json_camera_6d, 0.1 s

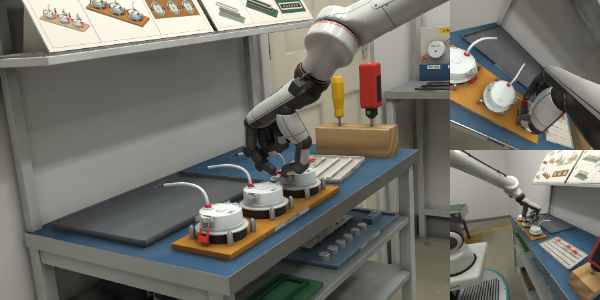R 105 48 1166, 15 93 33, -79 -9 61, 4, tips 24 47 155, 25 81 158, 9 64 89, -15 61 80, -31 59 73. Base. Camera 372, -9 -97 -22
{"arm": {"position": [0.105, 0.048, 1.166], "rotation": [-0.598, 0.348, -0.722, -0.787, -0.086, 0.611], "gripper": 0.004, "thumb": [0.024, 0.047, 0.155], "index": [0.025, 0.081, 0.158], "middle": [0.009, 0.064, 0.089], "ring": [-0.015, 0.061, 0.080], "little": [-0.031, 0.059, 0.073]}, "base": [0.000, 0.000, 0.000]}

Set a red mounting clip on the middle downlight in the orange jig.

{"arm": {"position": [0.105, 0.049, 1.165], "rotation": [-0.598, 0.349, -0.722, -0.787, -0.086, 0.611], "gripper": 0.000, "thumb": [0.025, 0.055, 0.152], "index": [0.027, 0.074, 0.154], "middle": [0.009, 0.064, 0.089], "ring": [-0.015, 0.061, 0.080], "little": [-0.031, 0.059, 0.073]}, "base": [0.000, 0.000, 0.000]}
